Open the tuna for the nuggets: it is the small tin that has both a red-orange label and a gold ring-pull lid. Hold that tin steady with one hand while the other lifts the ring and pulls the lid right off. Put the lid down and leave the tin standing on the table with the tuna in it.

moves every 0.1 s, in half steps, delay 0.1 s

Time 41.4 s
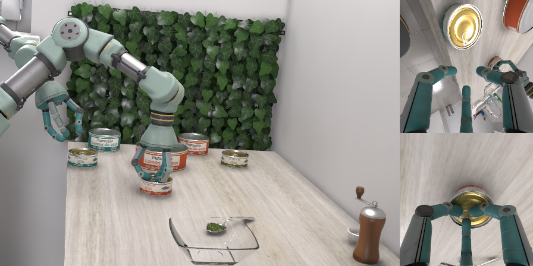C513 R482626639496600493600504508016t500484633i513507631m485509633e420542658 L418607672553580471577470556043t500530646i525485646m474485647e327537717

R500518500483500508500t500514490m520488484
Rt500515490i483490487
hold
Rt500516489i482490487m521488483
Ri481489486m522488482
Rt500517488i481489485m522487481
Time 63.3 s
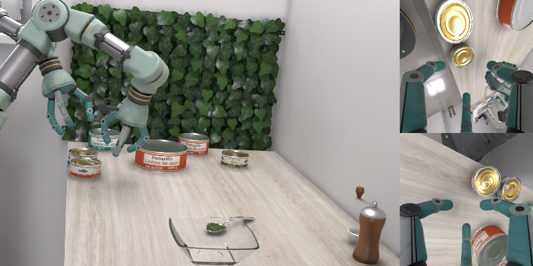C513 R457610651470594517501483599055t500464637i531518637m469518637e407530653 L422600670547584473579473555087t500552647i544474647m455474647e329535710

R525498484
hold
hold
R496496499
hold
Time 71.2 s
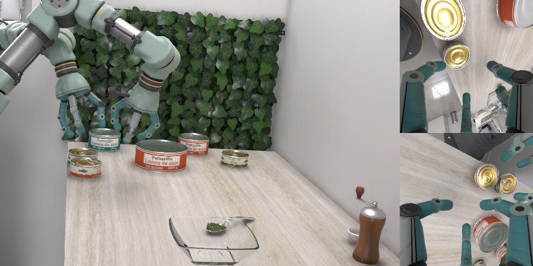C513 R462601648470594517501483599055t500464637i531518637m469518637e414520650 L430603665538590479581478554087t500552647i544474647m455474647e349550717

R496540501e504550501 L496542499e502550498
R496542499e504552501 L496542501e502550498
R498546498e506554501 L496546501e503552497
R498548498e506554501 L496546501e503554497
R498546500e506554501 L498546498e503554497
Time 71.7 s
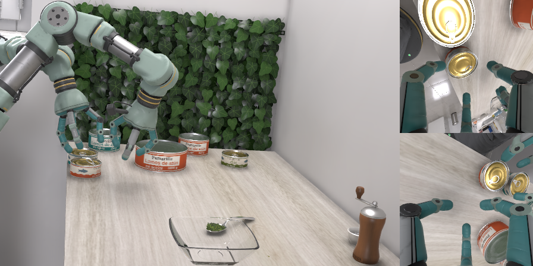C513 R462612648470594517501483599055t500464637i531518637m469518637e413531650 L430614665538590479581478554087t500552647i544474647m455474647e349561717

R496540499e504552499 L498540498e503550495
R496530499e502546498 L498532498e501544494
R496516499e502530498 L496516499e501528496
hold
hold
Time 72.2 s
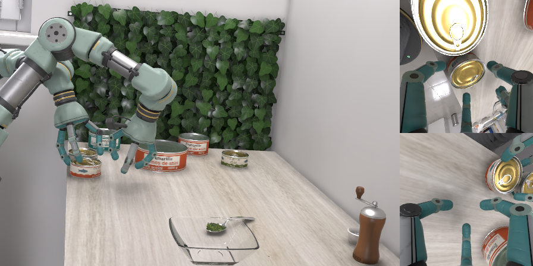C513 R462620648470594517501483599055t500464637i531518637m469518637e413541650 L430621665538590479581478554087t500552647i544474647m455474647e349571716

R498498500
hold
hold
hold
R481496506 L494504501
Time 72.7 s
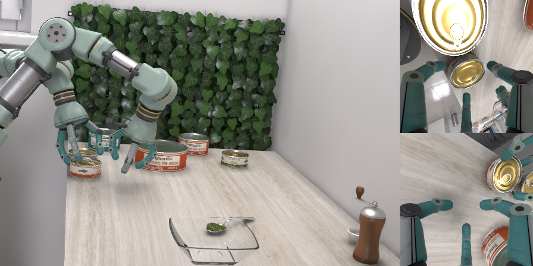C513 R462620648470594517501483599055t500464637i531518637m469518637e413541650 L430621665538590479581478554087t500552647i544474647m455474647e349571717

R463496517 L492508502500500502500
R437496531 L492512502
R421498538500498500500e437484541 L496510501
R410500545e430486543 L498510498
R411506543e430490543 L498508498
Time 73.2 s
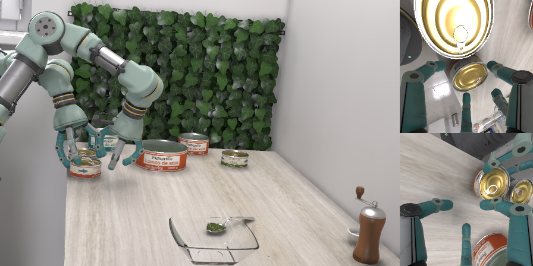C513 R451620654470594517501483598055t500464637i531518637m469518637e405539655 L430624666537591480582479554087t500552647i544474647m455474647e349572717

R430508534e447498537 L498506498
R452508523e467502526 L498504500m501500500
R476504512e487502513
hold
hold
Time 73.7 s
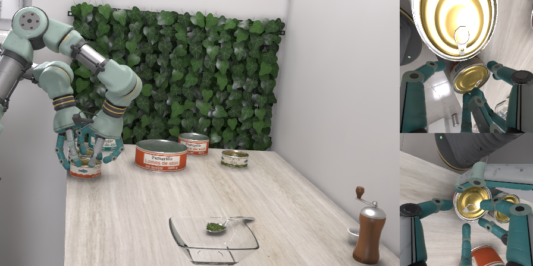C513 R439622660470594517501483599055t500464637i531518637m469518637e393538662 L430625666537590479582479554088t500552647i544474647m454474647e350573717

Lt500496500i497502500m500499500
Lt500499500i496503500
hold
Lt500501500i496503500
Li496503500
Li496502500m500501500
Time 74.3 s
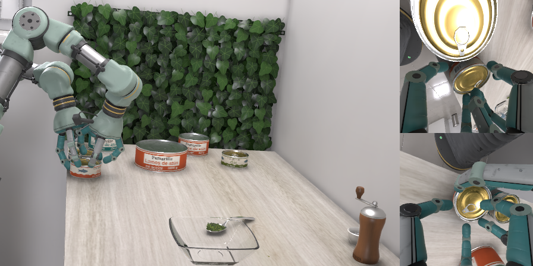C513 R439622660470594517500483598055t500464637i531518637m469518637e393537662 L430625666537590479582479554085t500552647i540477647m453473647e350573717

Li495502500
Li495502500
Li495503500m501500500
Li495503500
Li495503500
Li495503500
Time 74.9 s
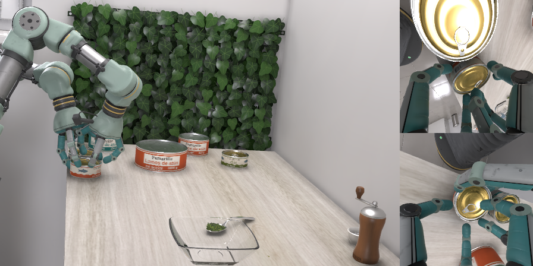C513 R439622660470594517500483598055t500464637i531518637m469518637e393537662 L430625666537591480582479554080t500552647i533481647m453473647e350573717

Lt500499500i498501499
Lt500490499i488507496m513507499
Lt500481497i479512491m524514496
Lt500475495i473516487m531518493
Lt500482497i479511491m524513496
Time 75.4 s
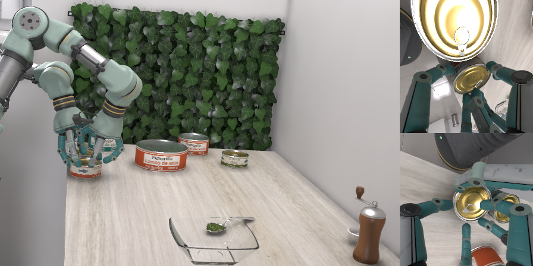C513 R439622660470594517500483598055t500464637i531518637m469518637e393537662 L430625666537590480582478554072t500549646i528484646m455475646e350573717

L498508498t500492499i489505496m514506498
R500498500 L500512498t500498500i495502498m508502499
Lt500502500i500499500m503499500
hold
hold
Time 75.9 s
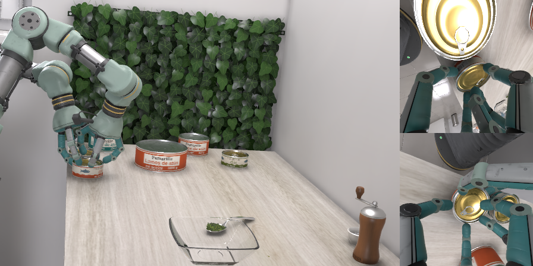C513 R439622660470594517500483598055t500464637i531518637m469518637e393537662 L430624666538590479581478554063t500544646i524487644m458478646e349573718

hold
R504498499500494500500 L498506498t500500501
R508496500500488500500 L498504498t500502501i504497501m502499501
R506498501500488500500 L500502498t500505501i514491502m499497501
Lt500507501i520488502m497496501
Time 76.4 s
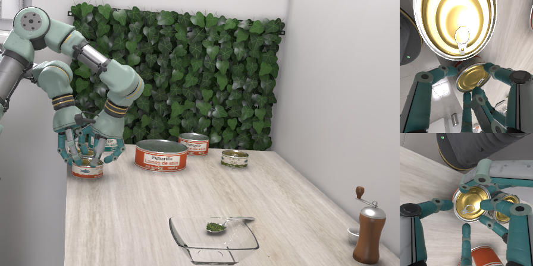C513 R440622660469594515496483598055t500464637i531518637m469518637e394538661 L430624666538590479581478554066t500546646i526485645m458478646e349573718

R498498500 L500506498t500507501
L498508498t500505500m497496500
L498508498500500500500m498497500
L498508498i502499500
Lm501499500
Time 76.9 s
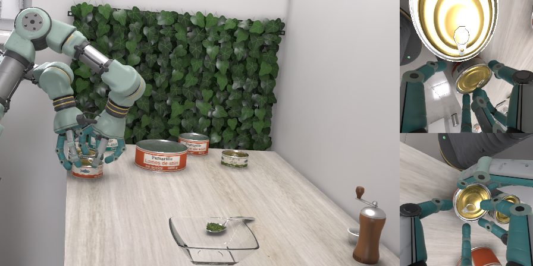C513 R440622660469594515495483598055t500464637i531518637m469518637e394538661 L430625666538590479581478554090t500554646i543475646m453473646e350573717

Lt500499500m501500500
Li504497501m502501501
Lt500498501
Li505497501m502502500
Lt500499500i498501501m500501500
Li496502501m499500500
Lt500500499
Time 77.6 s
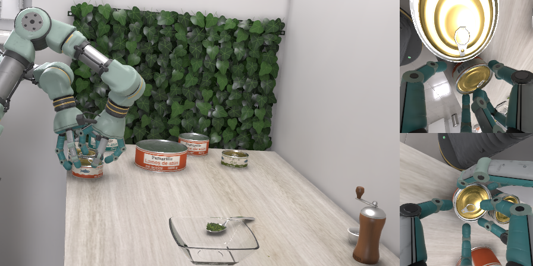C513 R440622660469594515495483598055t500464637i531518637m469518637e394538661 L430625666537591480582479554089t500554647i543475646m453472647e350573717

Li496502500
Li496503500m499500500
L498502498i496503500
Li496502501
Li496502501
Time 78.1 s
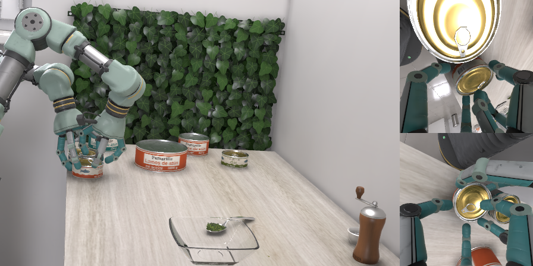C513 R440622660469594515495483598055t500464637i531518637m469518637e394538661 L430626666537591479582479554085t500555646i536480646m452472647e350574717

Li496502500
Li495503500
Li495503500
Li495503500
Li495503500
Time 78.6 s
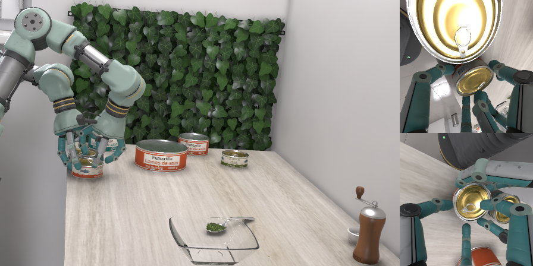C513 R440622660469594515495483598055t500464637i531518637m469518637e394538661 L430627666537590479581479554081t500555646i529483647m451472647e350574718

Li495503500
Lt500496501i496502499m503502500
Lt500489500i490506496m512507499
Lt500483499i484509492m520512498
Lt500483498i483510492m521513497
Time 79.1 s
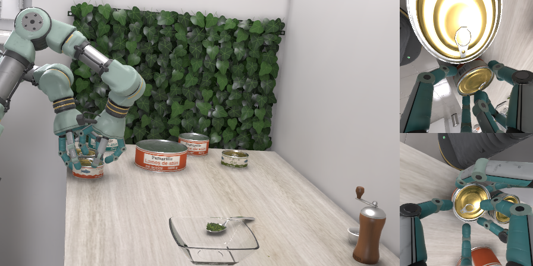C513 R440622660469594515495483598055t500464637i531518637m469518637e394538661 L430627666538590479582479554074t500553647i524486646m453472647e350574718

Lt500483498i487508494m519514497
Li489507495m518515497
hold
Lm517516497
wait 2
R502498498500490500500 Li490506496m516517497
R503502497500482500500e515510505
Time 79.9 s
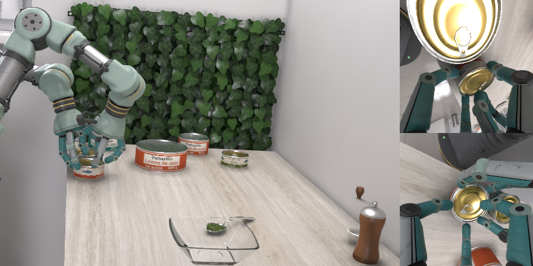C513 R440622660469594515494483598055t500464637i531518637m469518637e394538661 L430627666537590479582479554069t500552647i520488644m455472647e350574718

R503510497500482500500
R500520498e514520527
R498522498 Li492506497m516517497
R498520498
R502512498
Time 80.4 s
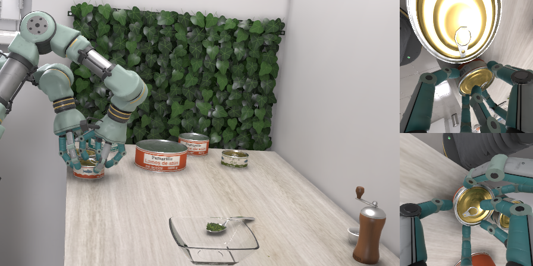C513 R441626660468594512486483597055t500464637i531518637m469518637e397540664 L430626666537590479582479554069t500552647i519488645m455472647e350574718

R503508497 Lm516518497
R503502497
R503498497
R503498497
R505496497 Li494505497m516518497
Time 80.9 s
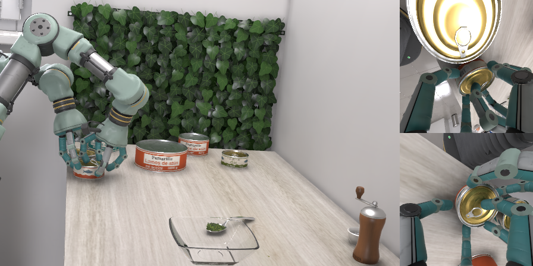C513 R442627659468594512486483597057t500464637i532519637m469518637e399541664 L430627666537590479582478554069t500552647i519489645m454473647e350574718

Ri498499500
hold
Ri497498500
Ri496498499 Li495505498m516518496
hold
Ri495497499
R498496500 Li496505499
R500494500500498498500
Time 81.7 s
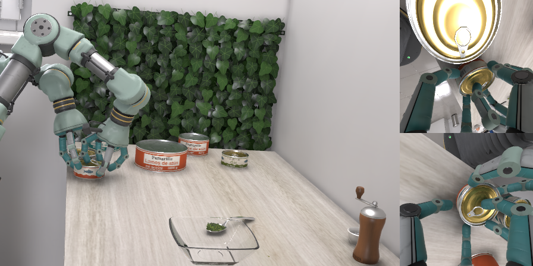C513 R443627659468594512486483597057t500464637i533519638m469518637e399541664 L430627666537590479581478554069t500552647i518489645m453474647e350574718

R502492500i495497499
R502490498i495497498
R503488497i494497498 Li498504498m518518496
R503488497
R503490497i494497497
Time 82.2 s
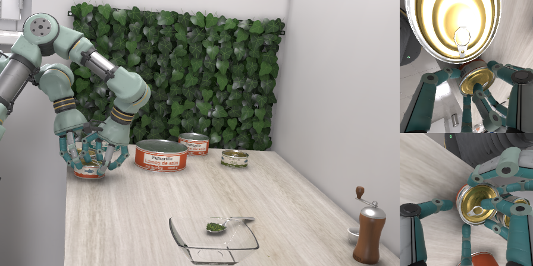C513 R444626659468594511485483597057t500464637i533519638m469518637e399541664 L430627666537590479581478554069t500552647i518490645m452474647e350574717

R502494498
Ri494497497
hold
Ri494497498
hold
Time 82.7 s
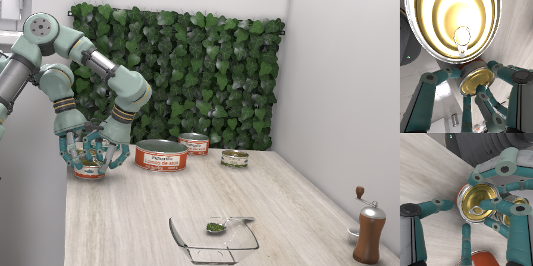C513 R444625659468594511485483597056t500464637i531518637m469518637e399541664 L430627665537590479581479554069t500552647i518490644m452474647e350574717

hold
R502494500500498500500
R506492499500494500500
R508492498
R509492496
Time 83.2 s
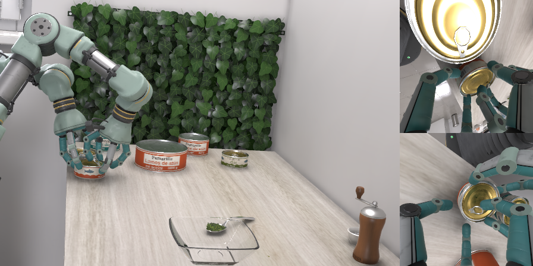C513 R445625659468594511483483597056t500464637i531518637m469518637e399541664 L430627665537590479581479554069t500552647i518490644m452475647e350574717

R509494496 Lt499483498i497502500m518517497
R509494496
R507494496
R505494497t500502498i499499499m503498495
R496494499t500510495i501500500m504497495
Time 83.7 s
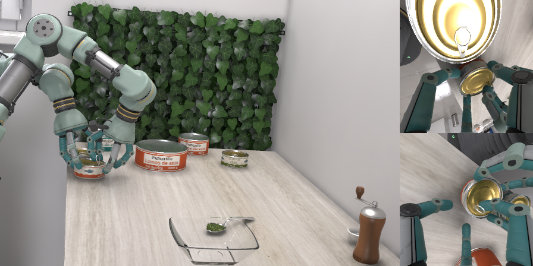C513 R447624658468594510482483597054t500464637i529517637m469518637e401541662 L430627666537590479581479554069t500552647i518490645m452474647e350574718

R486494503t500505495m504498496
R477490507t500502497i501500500m504498499
R471486509m504498500
R469484509t500500501m504498500
R471486509t500502500e482494500
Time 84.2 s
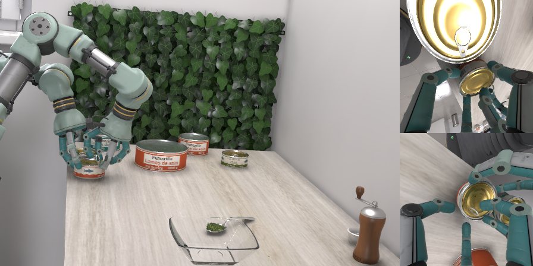C513 R444623659468594510482483597047t500469632i530518637m476514633e398540663 L430626666538590479582478554069t500552647i519490645m453474647e350574718

hold
R490494502t500502500
hold
Rt500504499i497498499m502499499
Rt500507497i491495496m507495496
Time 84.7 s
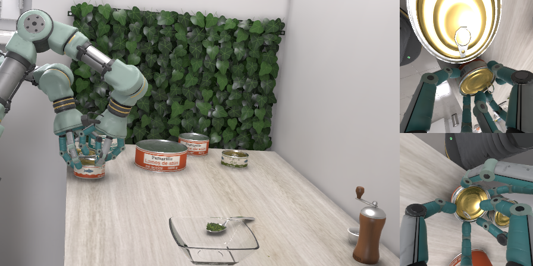C513 R441622660468594510482483597043t500472633i531518637m477513632e395539663 L430626666538590479582478554069t500552647i519490645m453474647e350574718

Rt500501500i496498496m500500501
R496498501500500502500t500501501i495497497m500500501
R496502501501498506500t500501501i500500498m501499501
R498506500504496509500t500506498i495497497m508496497
R498504500t500499500i499499500m501500500
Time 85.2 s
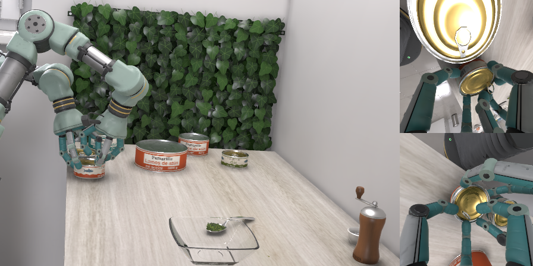C513 R441622661466593511482482597033t500477632i524514632m481511632e396539663 L430626666538590479582478554069t500552647i519490645m453474647e350574718

Rt500503498i493496497m504498497
R496498501500500502500t500498501i498499501m495502502
Rm496502502
Ri501501502
Rt500498502 Lt499478496i494504497m523521494
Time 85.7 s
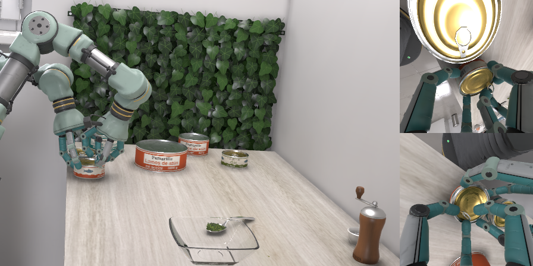C513 R441623661463592511482481596029t500478631i520511632m481511632e398540662 L430626666537590479582478554069t500552647i519490645m453474647e350574718

R498500498t500498502 L498500498t499469493i485509492m533527489
R498502498t500503501i497498500m503498500 Lt499468492i485510491m534528488
Rt500505500i496498500m504498500 Li485509492m535528488
R496502501i496498500m504498500 Lt499470493
Rt500503500i496498500m504498500
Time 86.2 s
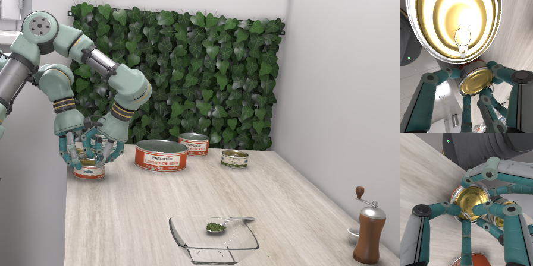C513 R441623661463592512482481596023t500481632i517510632m483510632e399540662 L430627666537591480582478554068t500551646i518490645m453473647e350574717

Rt500503500i496497500m503498500
Ri496497500m504497500 L496500499t499471493i486509493
Rt500498500i496497500m504497500
Ri496498500m499500500
Ri496498500 Lt499470493i487508493
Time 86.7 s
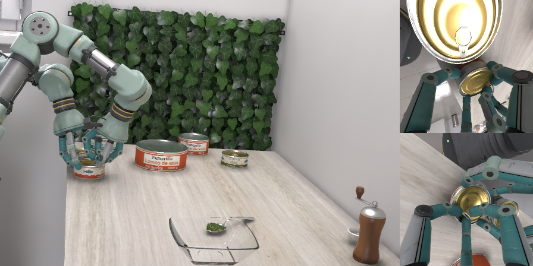C513 R441623661463592512482480596015t500483632i512507633m487508633e399540662 L430627665538590480582478554068t500551646i518490645m453473647e350574718

Rt500498501i496498500 L498500500
Ri496498500 Li488508494
Rt500499501i496498500
Ri496497500
Rt500503499i497498497m504498498
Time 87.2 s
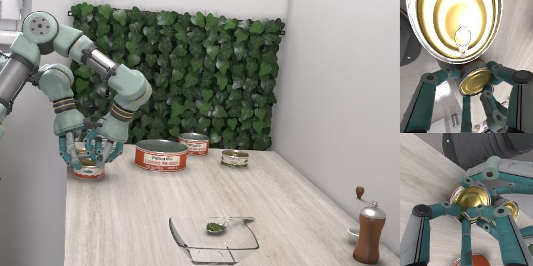C513 R441623661463592512482481596012t500482632i506504633m485508632e399540662 L430627666537590480582478554068t500551646i518489645m453473647e350574718

Rt500508497i492495493m510494494 Lt499470493i489508495m534529488
Rt500508496i491495492m511494493
Rt500508496i490495492m511494493
Rt500507496i490495491m511494493 Lt499471493i489507495m533529488
R496498499t500504499i493497494m507498497
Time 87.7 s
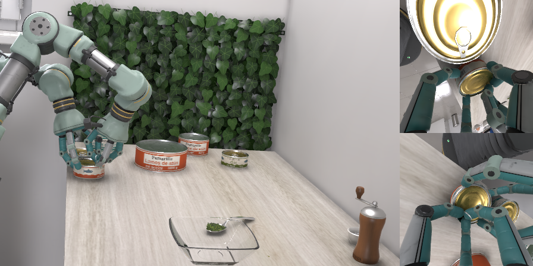C513 R441624661463592511482481596004t500486630i504502631m489505630e399540662 L430627666538590479582478554068t500551646i518489645m453473646e350574718

Rt500502499i494498495m505499498
Ri495498496m504500499 Lt499471494i490507496m532529489
Rt500500501i498499498m501501501
hold
Rm502501500
R496498501500500502500
R498498498502500510500 L498502498
R498496498506500519500 L498504498
R500496498508500527500
R502494498511500530500i495498496m502502500
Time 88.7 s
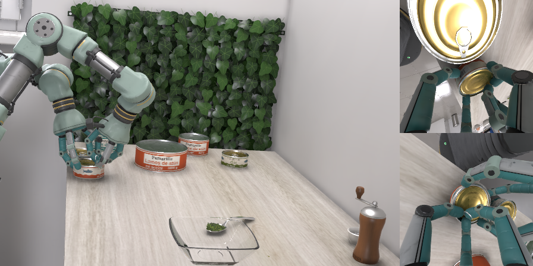C513 R441623661456589513483477596006t500486631i506503632m488506631e402540660 L430627666538590479582478554068t500551646i518489645m453473646e350574718

R503494497511500530500
R502492498511500528500e562524474
R502490498507500521500t500501500i494496494m504500499e542520486
R500488500 Lt499471493i490506496m532530488
R498484500i493496493m505500499
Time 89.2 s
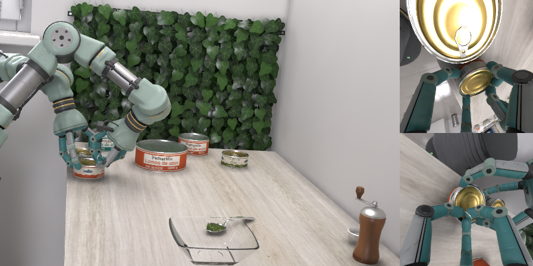C513 R442622660439577519489468594006t500486631i505503633m488507631e414544653 L430627665538590479581478554068t500551646i518489645m453473646e350574718

R496484499t500502499i492496492m506500498 Lt499472494m531530489
Rt500503499i491495492m507499498
R498490498
Rt500504498m507498497 Lt500468493i473516481m539523488
Ri491495492m508498496
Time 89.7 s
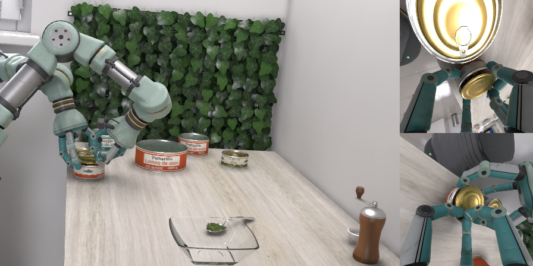C513 R441620660439577519489468594005t500486631i504502632m489507632e414543652 L430627665538590479581478554068t500551646i518489645m453473646e350574718

Rt500505497i490495491m509498495
L498500500t500470492i482510488m534526487
Rt500505497i488494489m509498495 Lt500481494i490506498m518515491
Rt500505498i487493488m510498494 Lt500485497i492505502m510508497
Ri486493487m511497493 Lt500489498i491504501m509507498
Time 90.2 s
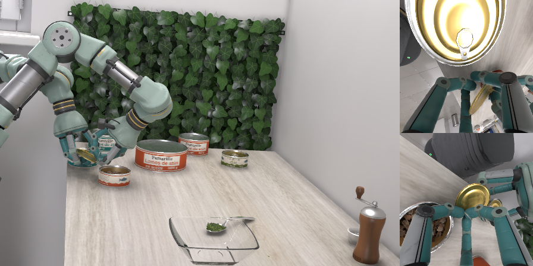C513 R442621660439577519489468594004t500487630i505502633m490506632e414543652 L430628666537590479582479554009t500514638i490507628m492493636e350574718

Rt500506497i485493486 Lt500488498i490504499m512509495
Rt500507497m512497493 Lt500488496i493503497m513510493
Rt500508496i484492485m512497492 Lt500487496i496502498m514510492
Ri483492484 Lt500486495m514512491
Ri482491483m513496491 Lt500486494
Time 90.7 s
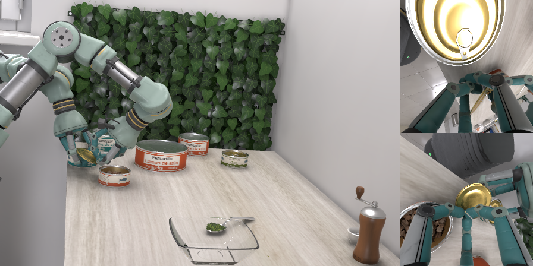C513 R442621660439577519489468594004t500487631i505503633m491506632e414543652 L430628666538590479581479554007t500505640i479513627m501495637e350574718

R498496500t500509495i482491482m514495490 Lt500486493i500499501m513512489
R506490499i481490481 Lt500498499i512493509m504507496
R517482494t501509494i480490480m515495489 Lt500520506i537478519m482494506
R538468479e531514481 Lt500540506i551471518m463484509
R557458462i482490481m514495489e543516464 Lt500537504i550470514m463483508
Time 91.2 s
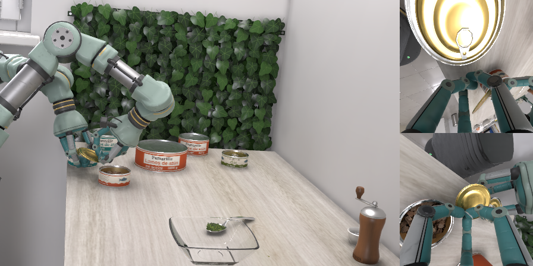C513 R444619660439577519489468594003t500488631i505503633m491506632e415543651 L430627666538590479581479554006t500514645i493504636m495490641e350574718

R557462446500500492500t501508495i483491483m513496490e535510457 L496490501t500523500i535479505m472490503
R543474437500500484500t501509494i481490480m515495489 L494480501t500512500
R519488432498500472500 L490468502t500503500i511494500m493499500
R505496431497500462500t501507496i482491482m513496491 L487456505t500499499
R498502429496500456500t501508495m514495490 L487450505t500499499i502499500
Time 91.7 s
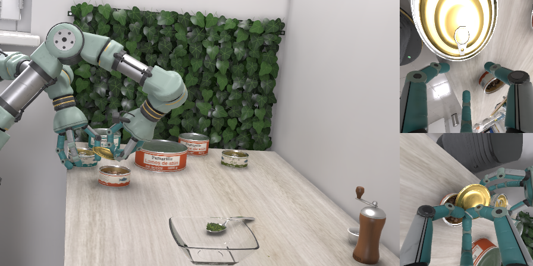C513 R454613647448583519485470594003t500488631i505503633m491507632e419543643 L430624666538590479582478554075t500546647i539478646m461478647e349573718

R500504426496500454500t501510494i480489478m516494488 L487450505
R501506430496500456500t501511493i478488475m517493486e449472503 L490460502
R500508436496500456500t501512492m518493485e451474501 L492472502
R499528441497500468500t501512492e476486495 L496484501
R497548441496500480500t501512492e506500490 L496492501
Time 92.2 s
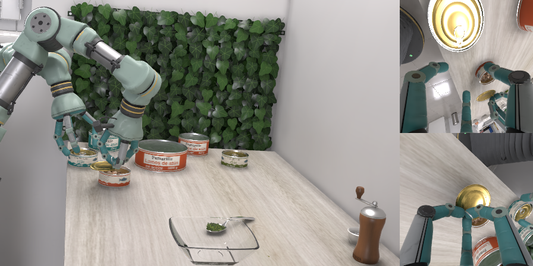C513 R456616631479596517476478595003t500488631i505503633m491507632e406536644 L428615667538590479582478554075t500546647i540477646m461478647e347568717

R498554453t501508494i481490480m515495489e528510489
R497544470t501507496i483491483m513496492
R497524486t501507496
Rt501507496i483491482
Rt501507496i482490481
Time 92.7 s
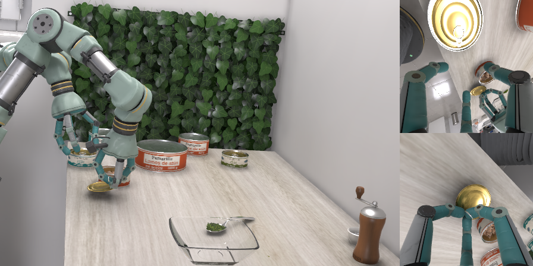C513 R456626623484598516475481595003t500488631i505503633m491507632e408536642 L428615667537590479582479554075t500546647i540477646m461478647e346568717

Rt501507496
hold
R498498500
R498506500
R496516501
R496520499
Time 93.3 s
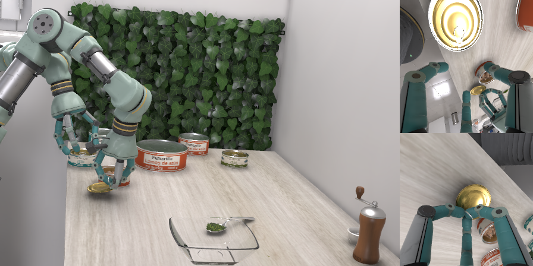C513 R456627623484598515475481595003t500488631i505503633m491507632e409536643 L428615667538590479582479554075t500546647i540477646m461478647e346568717

R498518498t501506496m512497492
R498512498
R498508500
R498504500
Rt501505497i484492485m510497494
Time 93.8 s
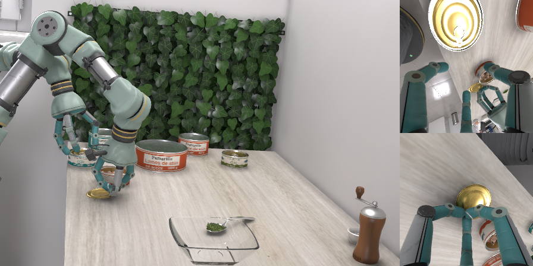C513 R456631623484598515475481595003t500488631i505503633m491507632e411538643 L428615667538590479582479554075t500546647i540477646m461478647e346568717

Rt500502499i493497495m504499498
R496498499t500499500i501500500m499500500
Rt500498500i502501500m498501500
Rt500496500i503502500m497502500
Rt500495500i504502500m496503500
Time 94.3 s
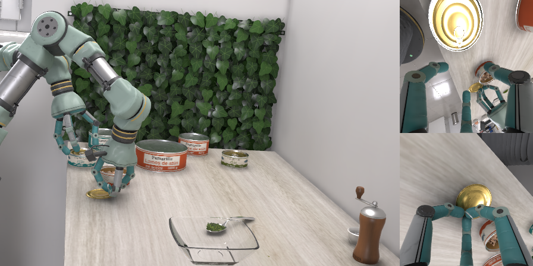C513 R456631623484598515475481595006t500486631i506504633m489507632e411538643 L428615667538590479582479554075t500546647i540477646m461478647e346568717

Rt500489501i515509499m490506500
Rt500485502i518510500m487507501
Rt500490502i514508500
Rt500495501
Rt500499500
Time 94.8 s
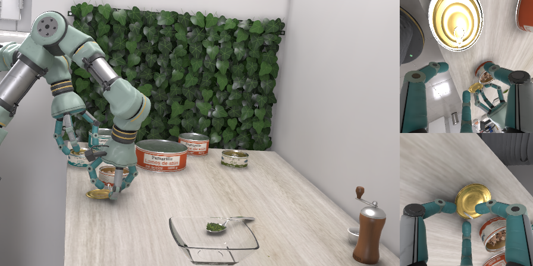C513 R456631623484598515475481595040t500471633i523514633m476514633e411538643 L428615667538590479582479554075t500546647i540477646m461478647e346568717

Rm499500500
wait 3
R502482498
R503462493t500497500i503502500m497502500
R509426488502500502500t500494505i511506510m490506510
R513398483503500505500t500484513i516509514m484509514e486482458
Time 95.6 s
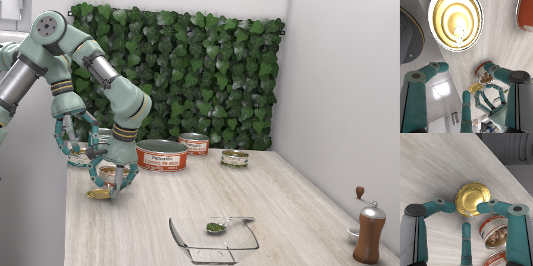C513 R456629623484598515475481595043t500470633i525515633m474515633e410537643 L428615667537590479582479554075t500546647i540477646m461478647e346568717

R518378480505500511500t500485512e498488455
R517378478504500516500i507504505e513498458
R514402482503500514500e523508476
R510434490502500510500e524512488
R503466495t500499500e518510498
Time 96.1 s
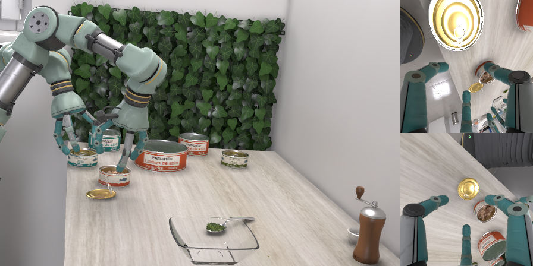C513 R460605619477596518477477595079t500453647i542524647m458524647e409535635 L428615667538590479582478554075t500546647i540477646m461478647e346568717

Rt500499500e512508499
R498494498
hold
hold
hold
